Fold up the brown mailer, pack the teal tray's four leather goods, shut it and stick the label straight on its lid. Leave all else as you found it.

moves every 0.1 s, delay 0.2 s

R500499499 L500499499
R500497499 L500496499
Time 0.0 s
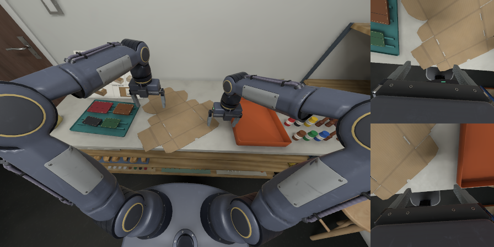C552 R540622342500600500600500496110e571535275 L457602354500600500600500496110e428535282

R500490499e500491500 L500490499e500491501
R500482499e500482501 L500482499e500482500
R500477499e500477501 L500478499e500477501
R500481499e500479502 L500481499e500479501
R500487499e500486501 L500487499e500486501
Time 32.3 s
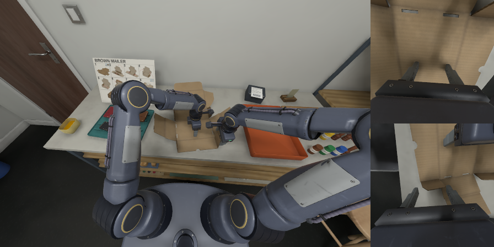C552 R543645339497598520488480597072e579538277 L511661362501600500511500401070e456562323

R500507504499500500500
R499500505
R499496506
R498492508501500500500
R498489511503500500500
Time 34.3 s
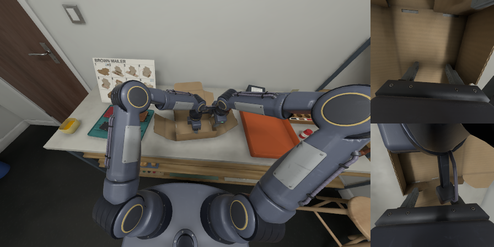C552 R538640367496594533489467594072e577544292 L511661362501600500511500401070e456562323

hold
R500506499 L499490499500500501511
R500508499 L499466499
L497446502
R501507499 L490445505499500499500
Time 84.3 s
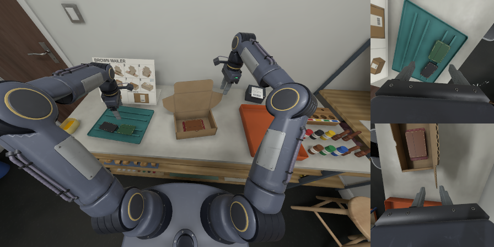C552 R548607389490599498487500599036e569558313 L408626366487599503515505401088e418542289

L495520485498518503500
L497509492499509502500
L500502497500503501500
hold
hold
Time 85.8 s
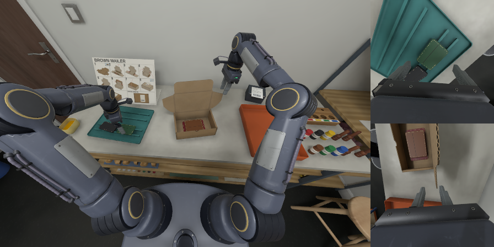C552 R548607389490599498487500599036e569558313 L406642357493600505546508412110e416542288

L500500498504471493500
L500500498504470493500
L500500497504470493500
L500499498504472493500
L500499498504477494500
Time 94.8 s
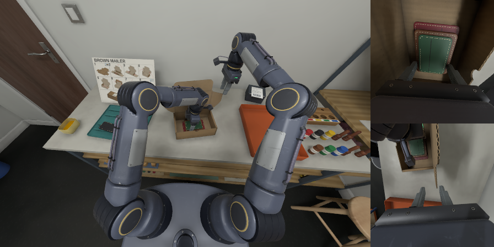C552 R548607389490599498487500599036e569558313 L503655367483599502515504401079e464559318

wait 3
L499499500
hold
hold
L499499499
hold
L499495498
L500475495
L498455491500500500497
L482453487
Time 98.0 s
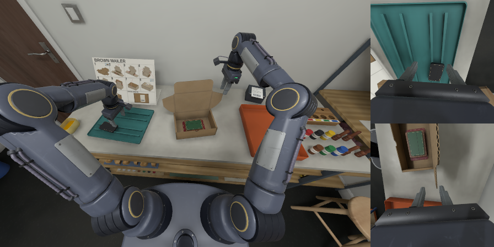C552 R548607389490599498487500599036e569558313 L398639363481598506472501404076e414544290

L465502501
L482500500
hold
hold
L501499499
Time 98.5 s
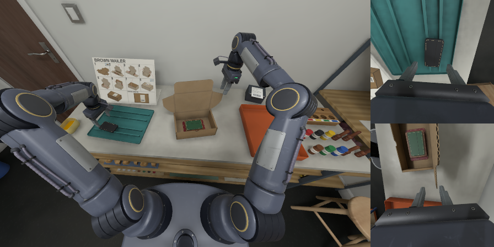C552 R548607389490599498487500599036e569558313 L376642364481598506470500405076e408549293

hold
hold
L501499499
L502499499
hold
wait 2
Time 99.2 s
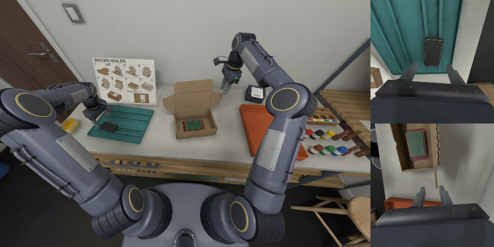C552 R548607389490599498487500599036e569558313 L376641364480598506470500405076e408549293

L501500498502487497535
L501500497503473493500
L500500497503467491500
L500501497503467491500
L500501496504467491500
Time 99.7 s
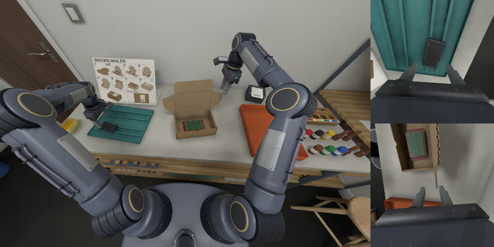C552 R548607389490599498487500599036e569558313 L377642364485599505493504400076e408550293

L501500496504467491500
L500499497503467491500
L500500498503467491500
L501501498503467492500
L501500497504467492500
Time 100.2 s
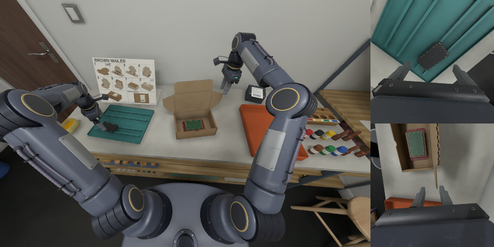C552 R548607389490599498487500599036e569558313 L376642363498600506551506414110e407551294

L501499498504467491500
L500499498504468491500
L499500498503474493500
L500500498502481495500
L500499499501490497500
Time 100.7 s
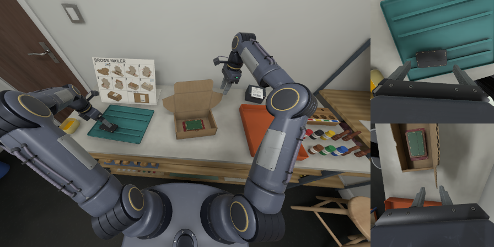C552 R548607389490599498487500599036e569558313 L376643362508599514591499458110e406550292

hold
L501499499500500500500
hold
L501499499500502501466
L501499499499514504500
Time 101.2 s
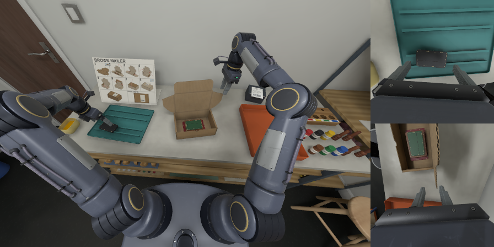C552 R548607389490599498487500599036e569558313 L376643362510598516595496470110e406550291

L502499500497526507500
L502498501496533509500
L501498501497533509500
L501498500497532509500
L501498499497533509500
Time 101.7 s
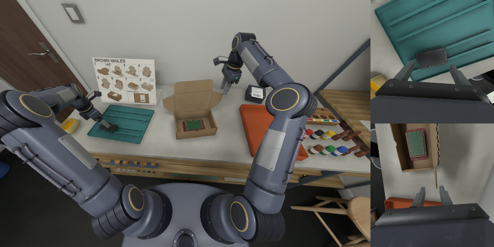C552 R548607389490599498487500599036e569558313 L377643362505599510578503437086e406550293

L501498500497533509500
L501498501497533509500
L501498502496533509500
L501498502496533509500
L501498501497533509500
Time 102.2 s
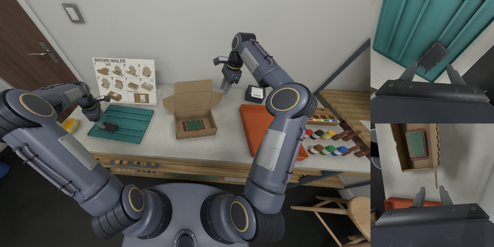C552 R548607389490599498487500599036e569558313 L377642363493600505529507404076e407550294

L501497501497531508500
L500497501497527507500
L501499501498519505500
L501499500500510503500
L500499500500503501500
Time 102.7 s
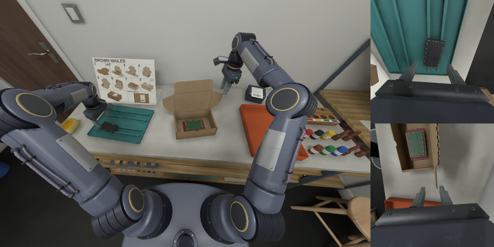C552 R548607389490599498487500599036e569558313 L377642364481598506474501403076e408550293

hold
hold
L501499497502487497534
L500500496503473493500
L500500496504466491500
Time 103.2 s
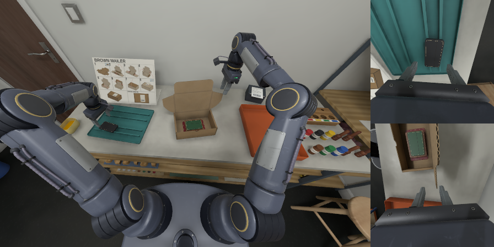C552 R548607389490599498487500599036e569558313 L377642364480598506470500405076e408549293

L500501497504467491500
L500500497504468492500
L500500497503467491500
L500500497503467491500
L500501497504466491500
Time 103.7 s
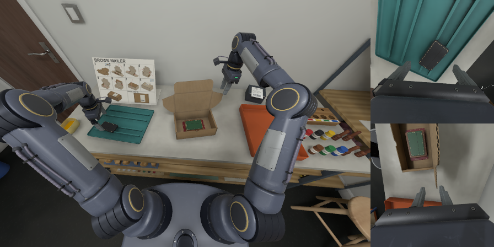C552 R548607389490599498487500599036e569558313 L377642363492600505528507404110e407550294

L500500497504467492500
L500500498503468492500
L500500498503467491500
L500500498504468491500
L499499498503473493500
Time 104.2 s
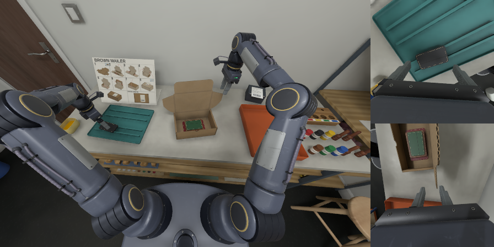C552 R548607389490599498487500599036e569558313 L376643362504599510578503438110e406550293

L500499499502481495500
L501499499501491498500
L500499499501497499500
hold
hold
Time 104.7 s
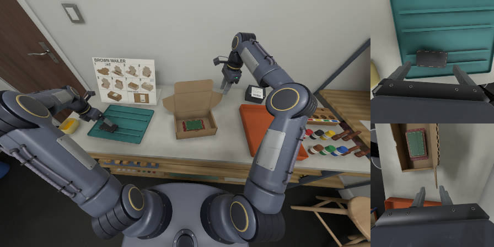C552 R548607389490599498487500599036e569558313 L376643362508598516595497469110e406550291

L502507498501500505500
L503515498503500510500
L504515498504500510500
L503511499503500507500
L501515499501500504500
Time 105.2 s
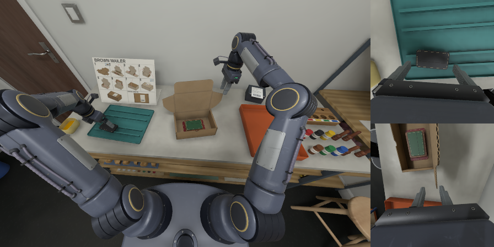C552 R548607389490599498487500599036e569558313 L377647362500598519595506469110e407549291

L501520499
L500518499
L499510500
L498505500
L496503501500500498500
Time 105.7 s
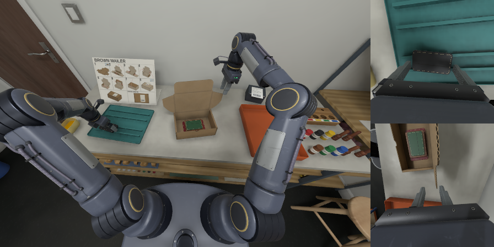C552 R548607389490599498487500599036e569558313 L377656362496598520595511469110e408550293

L495506501498500493500
L497509500496500489500
L499507499497500492483
hold
hold
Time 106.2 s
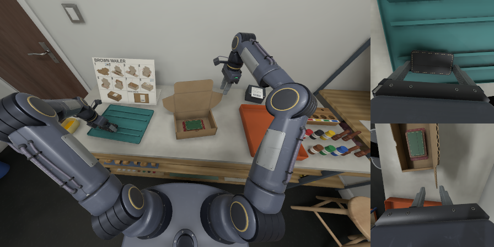C552 R548607389490599498487500599036e569558313 L376658362509598516595497469110e403554296

hold
hold
hold
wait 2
L511488500
L526475501
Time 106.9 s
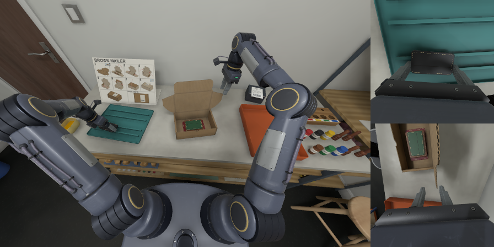C552 R548607389490599498487500599036e569558313 L376658362509598516595496469104e402556296

L545473503501498501500
L558483503501496500500
L563490503501495500500
L563489503502494500500
L564487502502493500500
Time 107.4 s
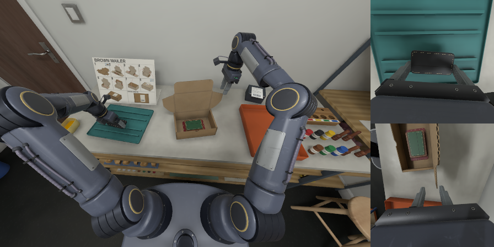C552 R548607389490599498487500599036e569558313 L395650364507598518596498473104e410548292

L562486501502494500500
L563485500502494499500
L562485500501494499500
L562485499501494500500
L563485499502494500500
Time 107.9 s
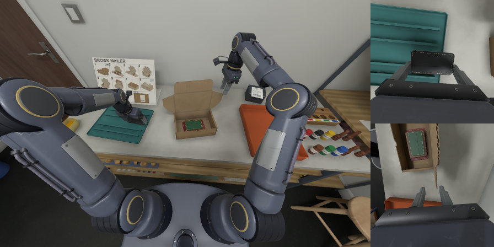C552 R548607389490599498487500599036e569558313 L428643365505597522599499484104e422540289

L564486498502494500500
L562488498501494500500
L563490499502493500500
L563492499502493500500
L563496499502493500500
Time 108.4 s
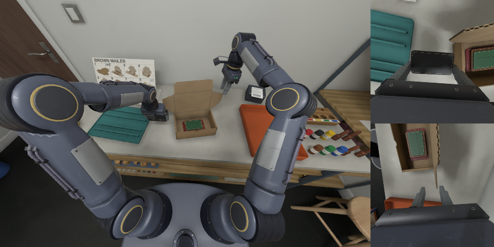C552 R548607389490599498487500599036e569558313 L461636365501597524600500495104e435537289

L563499499502493500500
L564504499502492500500
L561509499502492500500
L557518500502494500500
L549525501502496499500
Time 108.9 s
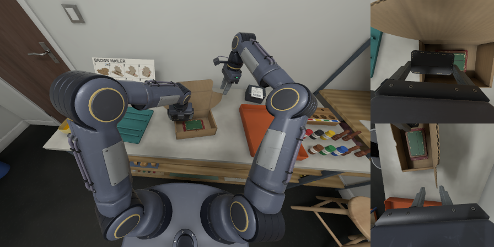C552 R548607389490599498487500599036e569558313 L494636365497596527600501508104e455538293

L529530501
L510530499501499499500
L500522499
L499514499
L499509499
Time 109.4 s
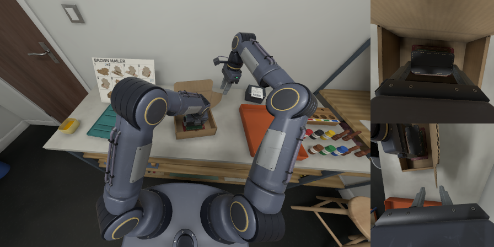C552 R548607389490599498487500599036e568558313 L510650366496596529599500514104e473546299

L498506499
hold
hold
hold
hold
